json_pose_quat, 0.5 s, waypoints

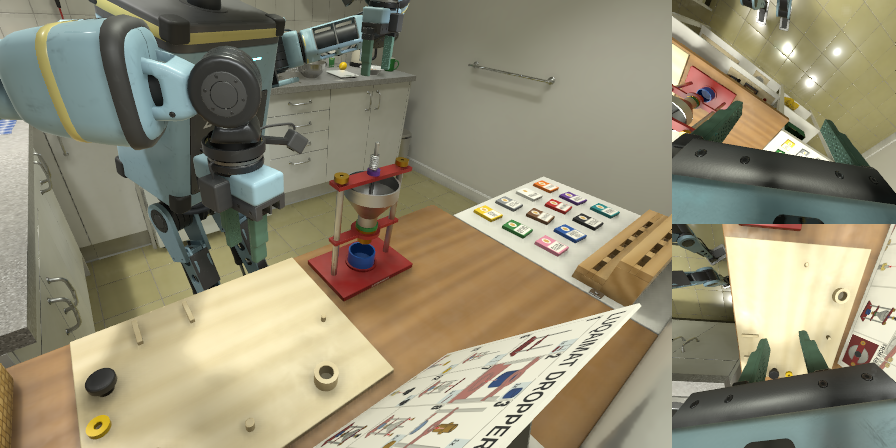R 455 -362 193, 0 1 -100, 99 -14 0, 41. L 389 190 350, 0 0 -100, 0 100 0, 110. Base. Camera 730 -638 488, -37 74 -56, 87 49 6
{"right": {"position": [0.455, -0.362, 0.193], "rotation": [0.001, -0.754, -0.657, -0.004], "gripper": 0.041}, "left": {"position": [0.389, 0.190, 0.350], "rotation": [0.001, -0.001, 1.000, -0.001], "gripper": 0.110}, "base": [0.000, 0.000, 0.000]}

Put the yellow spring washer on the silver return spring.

{"right": {"position": [0.406, -0.530, 0.105], "rotation": [0.001, -0.697, -0.717, 0.000], "gripper": 0.044}, "left": {"position": [0.389, 0.190, 0.349], "rotation": [0.000, -0.001, 1.000, 0.000]}}
